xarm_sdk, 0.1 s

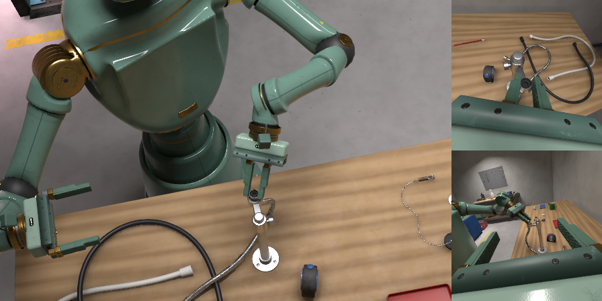R 426 -349 408, 32 94 -7, 95 -32 3, 110. L 518 -28 267, 48 -59 -65, -77 -63 0, 21. Camera 1068 -301 1492, -47 20 -86, 55 83 -11
right.set_servo_cartesian([426.4, -348.5, 408.3, 155.9, -85.7, 95.4])
right.set_gripper_position(850)
left.set_servo_cartesian([518.4, -27.8, 266.9, 179.8, -49.3, -50.6])
left.set_gripper_position(165)

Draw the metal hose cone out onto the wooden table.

right.set_servo_cartesian([426.3, -348.1, 408.6, 155.4, -85.6, 96.0])
left.set_servo_cartesian([517.7, -26.7, 282.0, 180.0, -49.2, -50.7])
left.set_gripper_position(1)
